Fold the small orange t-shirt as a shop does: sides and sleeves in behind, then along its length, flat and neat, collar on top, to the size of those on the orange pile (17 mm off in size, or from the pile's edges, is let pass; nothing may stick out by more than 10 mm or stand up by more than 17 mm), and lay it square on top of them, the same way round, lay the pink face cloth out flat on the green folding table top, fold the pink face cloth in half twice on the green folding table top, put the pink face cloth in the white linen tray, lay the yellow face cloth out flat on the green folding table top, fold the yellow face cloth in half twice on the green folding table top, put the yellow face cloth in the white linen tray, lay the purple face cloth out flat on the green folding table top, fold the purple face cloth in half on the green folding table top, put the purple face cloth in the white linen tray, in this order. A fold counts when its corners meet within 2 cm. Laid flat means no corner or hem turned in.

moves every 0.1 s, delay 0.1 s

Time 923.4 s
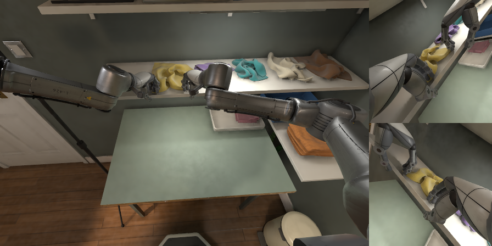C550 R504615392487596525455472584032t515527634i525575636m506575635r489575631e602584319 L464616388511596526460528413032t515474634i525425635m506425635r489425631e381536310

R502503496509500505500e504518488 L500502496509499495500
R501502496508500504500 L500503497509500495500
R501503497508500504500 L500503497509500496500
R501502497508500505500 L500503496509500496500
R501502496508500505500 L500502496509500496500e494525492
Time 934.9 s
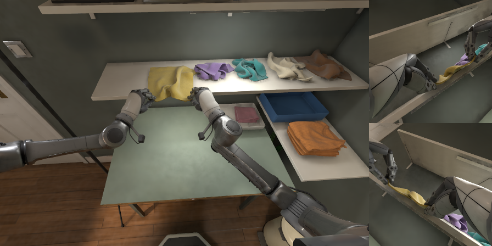C550 R507614382459550577476413544000t516537636i524551635m507555637r489551631e590636273 L463614379532550580481586453000t517459635i526444636m506445636r489449631e369587288

R505493488500502500500t502518495e508497498 L497493487501498500500t502485495
R505493488500502500500t502518495e508498497 L496493487501497500500t502485495
R506493488500502500500t502518494e508498497 L495493487500497500500t502485495
R507493489500502501500t502518494 L496494488500498500500t502485495
R505494492t502518494 L497495491500498500500t502485495
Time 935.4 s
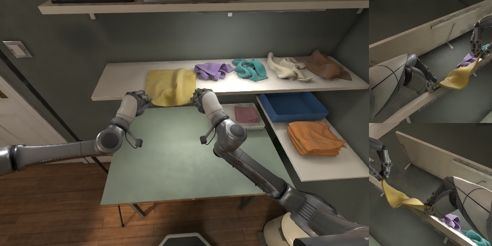C550 R509611377462550578478413545000t516537636i524551635m507555637r489551631e595635271 L461611374529550582483587453000t517459635i526444636m506445636r489449631e366586285

R503496495500501500500t502518495 L498496495t502485495
Rt502518495 Lt502485495
Rt502518495 Lt502485495
Rt502518494 Lt502485495
Rt502518494 Lt502485495
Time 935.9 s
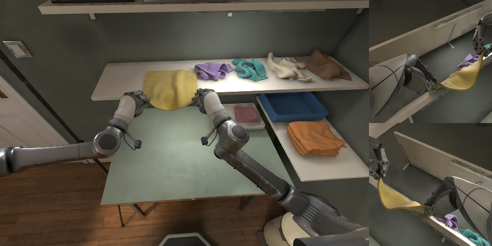C550 R511610375463550578479413545000t516537636i524551634m507555637r489551631e597635269 L459610371527550582484586452000t517459635i526444636m506445636r489449631e365585284

Rt502518494 Lt502485495
Rt502518495 Lt502485495
Rt502519495 L500499498t502485495
Rt502519495 Lt502485495
Rt502518494 Lt502485495
Rt502518494 Lt502485495
Rt502518494 Lt502485495
Rt502518495 Lt502485495
Rt502518495e505496505 Lt502485495
Rt502518495e511490510 Lt502485495
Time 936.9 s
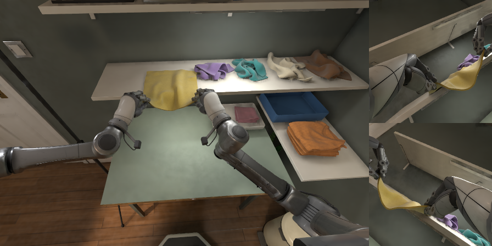C550 R510610375463550578479413545000t516537636i524551634m506555637r489551631e597635270 L459610371527550582484587452000t517459635i526444636m506445636r489449631e364585284

R501499498t502518494e514488511 L501499498t502485495
R503501493501500500500t502518494e509495501 L501500493501500500500t502485495
R505502486502500501500t502518494e503504488 L500502486502500500500t502485495
R506503478503500501500t502518495 L498503478503500499500t502485495
R507505473503500501500t502519495 L498504472504500498500t502485495
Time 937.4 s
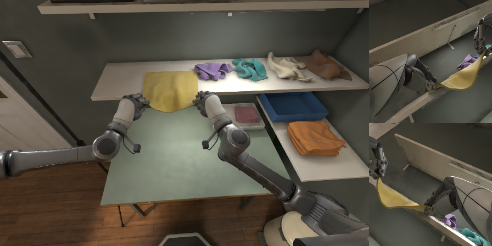C550 R511610372463549579479413544000t516536635i524551634m506555637r489551631e602632269 L459610368527549583484587453000t517459635i526444636m506445636r489449631e364586282

R506506471504500502500t502519495 L498506470504500499500t502485495e497508487
R506507472504500502500t502518494 L499508471504500499500t502485495e497507489
R506508473504499502500t502518494 L500509473504500499500t502485495e498509488
R505508474504499503500t502518494e486511458 L501509473504500498500t502485495e499511487
R504511474504500503500t502518495e506499473 L501509472505500498500t502485495e500512488
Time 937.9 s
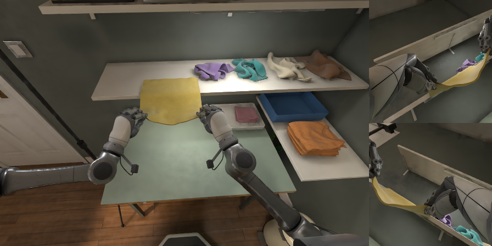C550 R515614356461541582482409537000t516537636i524551634m506555637r489551631e597640248 L458615352529542586487591461000t517459635i526444636m506445636r489449631e362591275

R504512473505500502500t502518495e528487491 L501510473506500499500t502485495
R504511473506499503500t502518495 L501511474506500499500t502485495
R504511473506499503500t502518494 L502513473505500498500t502485495
R503513473505499502500t502518494 L502513473505500498500t502485495
R502513473504499502500t502518494 L501512473505500498500t502485495
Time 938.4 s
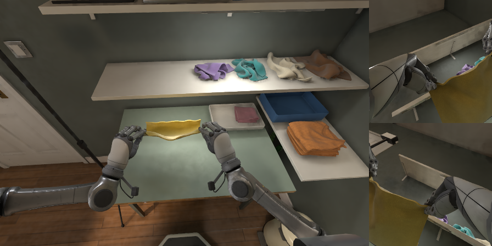C550 R516620342460531586487405528000t516537636i524551634m506555637r489551631e608635239 L458620338530532590490595470000t517459635i526444636m506445636r489449631e362598267

R502513473t502518495 L501513473t502485495
R502513473501500501500t502518495 L502514473t502485495e502509491
R502514472t502518495 L503514473501500500500t502485495
R502514474t502518495 L503513475t502485495
R501510487t502518495 L501510487499500501500t502485495
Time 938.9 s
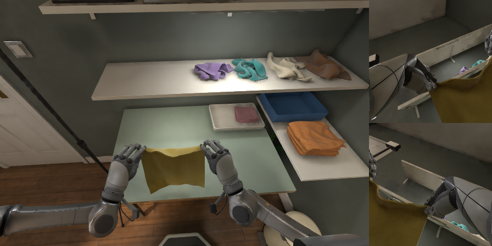C550 R517627329459528587488404525000t516537636i524551634m506555637r489551631e614630233 L459627325530527591492596474000t517459635i526444636m506445636r489449631e363604261

R500506503498499499500t502518494 L500505503497500501500t502485495
R498503519495499497500t502518494e493504506 L499503519495501501500t502485495
R498501530493500496500t502518494 L498501529493501502500t502485495
R499500533493500497500t502518495 L498499533492500503500t502485495
R499499532493500497500t502518495 L498499532492500503500t502485495
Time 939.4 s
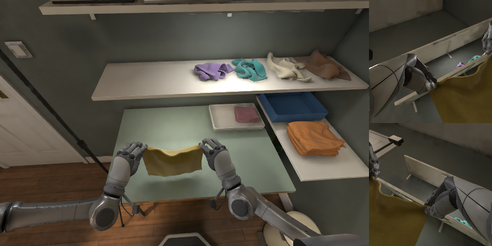C550 R517631335460536584485407532000t516537636i524551634m506555637r489551631e612632234 L459631331530536588489593466000t517459635i526444636m506445636r489449631e363604262

R499499530493500496500t502518495 L498499530493500503500t502485495e500489517
R499499528494500497500t502518495 L499499527494500502500t502485495e501490517
R498499527494501497500t502518495 L499500527494500502500t502485495e501491515
R498500527494501497500t502518494 L498500528494500502500t502485495e502492514
R499500527495501497500t502518494e462516504 L498500527494499502500t502485495e502492514
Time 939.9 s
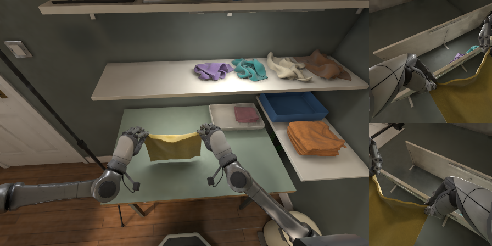C550 R516632350462547579480412543000t516537636i524551634m506555637r489551631e601638239 L458632346528547584485588455000t517459635i526444636m506445636r489449631e363598270

R499499527495500498500t502518494e483506521 L498499527494499502500t502485495
R499500528495500498500t502518495 L499500528494500503500t502485495
R500502528495501497500t502519495 L500500528495500502500t502485495
R501501526495501497500t502519495 L500499525495500502500t502485495
R500500521496501498500t502519495 L500499520496500502500t502485495
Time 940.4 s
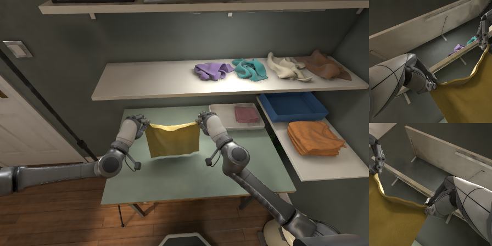C550 R515633367464557574475418552000t516537636i524551634m506555637r489551631e597639252 L457633363526558578482582445000t517459635i526444636m506446636r489449631e365594277

R499499515497501498500t502518494 L499499515497500501500t502485495e503493511
R499499511t502519494 L499499510498500501500t502485495
R500499506499500499500t502519494 L499498505t502485495
Rt502519494 L500499501t502485495
R501498499t502519494 Lt502485495
